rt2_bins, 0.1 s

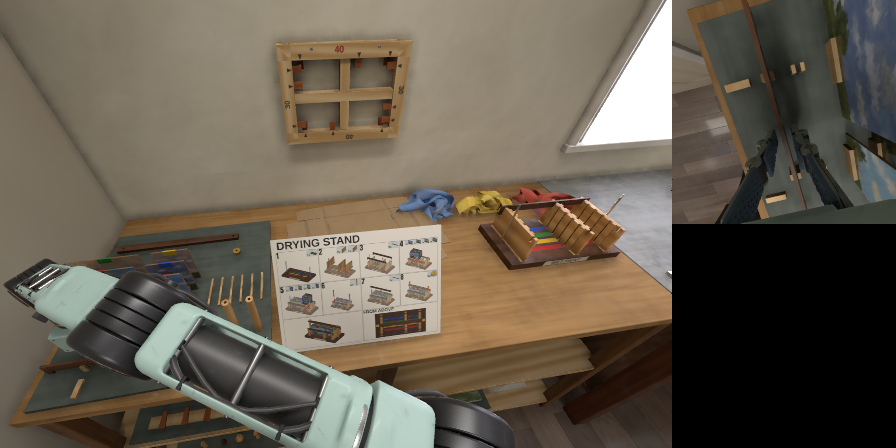R 385 586 51, 1 0 -100, 100 3 1, 24. Base. Camera 3 123 746, 74 -11 -67, -15 -99 0

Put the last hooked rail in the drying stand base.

0 128 128 128 128 128 128 255 128 128 128
